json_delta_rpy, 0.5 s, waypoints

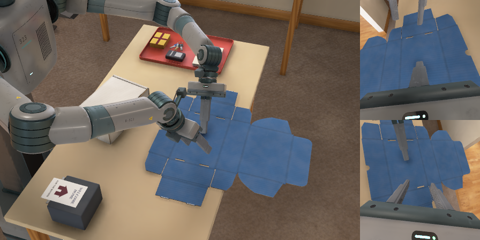R 733 -119 88, 32 37 -87, 92 -35 19, 70. L 718 17 20, 12 -64 -76, -99 -4 -12, 0. Base. Camera 967 -1016 1106, -22 68 -70, 95 30 -1

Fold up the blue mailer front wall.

{"right": {"position": {"x": -113.0, "y": 64.4, "z": -23.0}, "rotation": {"roll": -22.1, "pitch": 2.2, "yaw": 14.4}}, "left": {"position": {"x": -1.2, "y": -0.3, "z": -10.0}, "rotation": {"roll": 0.6, "pitch": 0.5, "yaw": -0.1}}, "base": {"forward": 0.0, "left": -0.1, "turn_left": 0.0}}
